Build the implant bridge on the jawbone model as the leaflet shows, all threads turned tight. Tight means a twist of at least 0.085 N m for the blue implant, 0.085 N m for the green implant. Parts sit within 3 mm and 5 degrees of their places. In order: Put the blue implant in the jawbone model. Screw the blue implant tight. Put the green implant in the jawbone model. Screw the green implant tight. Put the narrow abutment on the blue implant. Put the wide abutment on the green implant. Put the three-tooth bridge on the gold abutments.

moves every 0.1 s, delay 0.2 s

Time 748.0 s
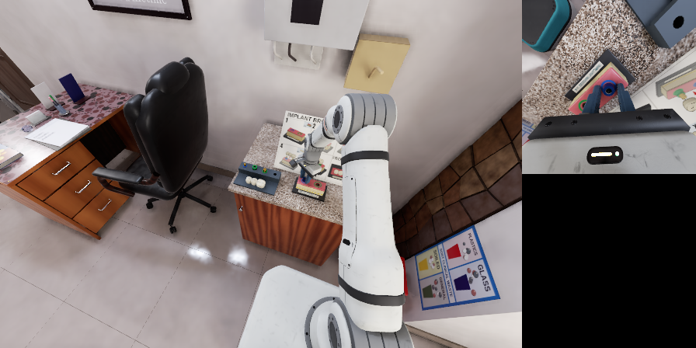C550 R550687398500600500442500582029e548559336

R500500500500444500500
R500500500501444500500
R500499500501444500500
R500499500500444500500
R500500500500444500500
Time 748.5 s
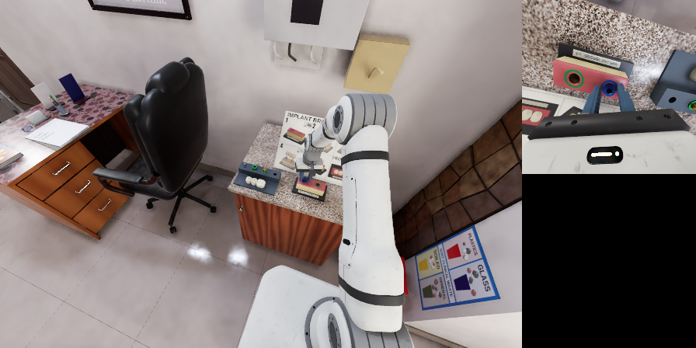C550 R550688398500600500400500490029e548559336

R500500500500445500500
R500500499500445500500
R500500499500444500500
R500500500500444500500
R500499500501444500500
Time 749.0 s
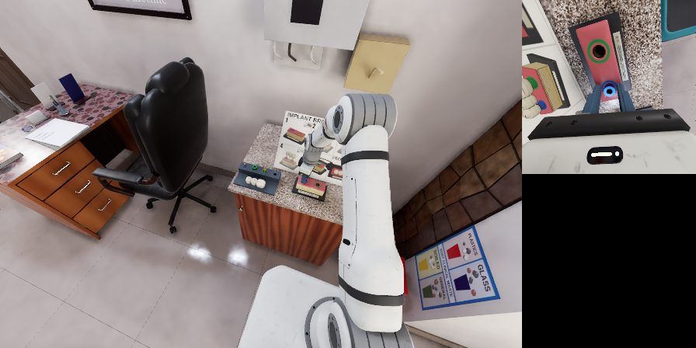C550 R550687398500600500468500405029e548559336

R500499500501448500500
R500500500500468500500
R500500500500488500500
R500500500500498500500
R500499500500500500471
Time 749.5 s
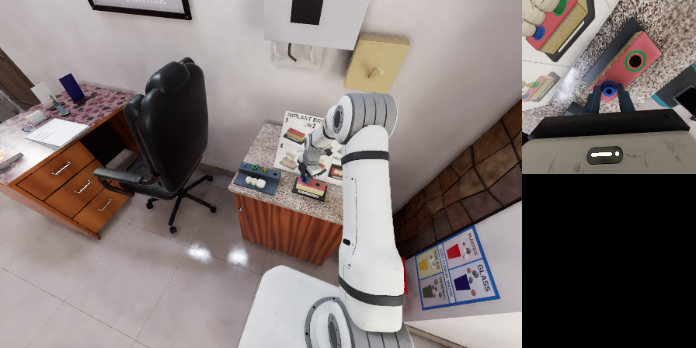C550 R550687398500600500546500411029e548559336

hold
R500500500
hold
R500500500500504500500
R500500500500524500500
